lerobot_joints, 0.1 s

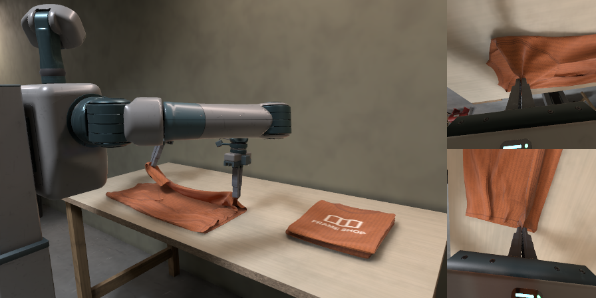R joints 87 37 -99 95 -88 83 -37, 610 -206 82, -10 0 -99, 99 8 -10, 3. L joints 91 34 -104 64 111 -104 -151, 623 320 133, -50 0 -87, -1 -100 0, 4. Torso joints 710. Base. Camera -355 -938 503, 76 62 -19, 63 -78 -3
{"right_j1.pos": 87.4, "right_j2.pos": 37.2, "right_j3.pos": -98.8, "right_j4.pos": 95.3, "right_j5.pos": -88.2, "right_j6.pos": 82.7, "right_j7.pos": -36.5, "right_grip.pos": 2, "left_j1.pos": 91.2, "left_j2.pos": 34.0, "left_j3.pos": -104.3, "left_j4.pos": 64.3, "left_j5.pos": 111.3, "left_j6.pos": -104.4, "left_j7.pos": -150.6, "left_grip.pos": 3, "t1.pos": 710.5, "forward.pos": 0.0, "left.pos": 0.0, "turn_left.pos": 0.0}

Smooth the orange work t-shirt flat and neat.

{"right_j1.pos": 87.3, "right_j2.pos": 37.6, "right_j3.pos": -98.8, "right_j4.pos": 96.2, "right_j5.pos": -88.3, "right_j6.pos": 82.6, "right_j7.pos": -35.6, "right_grip.pos": 4, "left_j1.pos": 91.1, "left_j2.pos": 35.0, "left_j3.pos": -104.1, "left_j4.pos": 66.8, "left_j5.pos": 111.5, "left_j6.pos": -104.0, "left_j7.pos": -149.1, "left_grip.pos": 4, "t1.pos": 710.4, "forward.pos": 0.0, "left.pos": -0.1, "turn_left.pos": 0.0}
